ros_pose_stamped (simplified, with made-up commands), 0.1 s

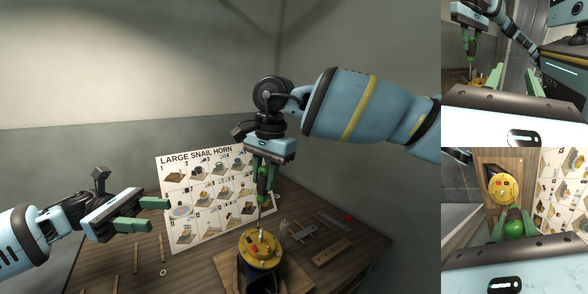R 560 -109 253, 1 1 -100, 78 63 1, 32. L 454 124 248, -30 -93 20, -95 30 0, 46. Base. Camera 218 0 470, 94 0 -34, 0 -100 0
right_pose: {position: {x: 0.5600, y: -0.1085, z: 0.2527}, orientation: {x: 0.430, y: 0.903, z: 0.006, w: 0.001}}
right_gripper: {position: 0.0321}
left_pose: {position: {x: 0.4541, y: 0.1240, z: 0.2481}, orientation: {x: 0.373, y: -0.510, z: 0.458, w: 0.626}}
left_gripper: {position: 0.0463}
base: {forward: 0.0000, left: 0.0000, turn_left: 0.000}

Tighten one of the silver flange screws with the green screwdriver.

right_pose: {position: {x: 0.5598, y: -0.1086, z: 0.2498}, orientation: {x: 0.646, y: 0.763, z: 0.006, w: 0.002}}
right_gripper: {position: 0.0000}
left_pose: {position: {x: 0.4546, y: 0.1241, z: 0.2475}, orientation: {x: 0.373, y: -0.510, z: 0.458, w: 0.626}}
base: {forward: 0.0001, left: -0.0002, turn_left: 0.000}
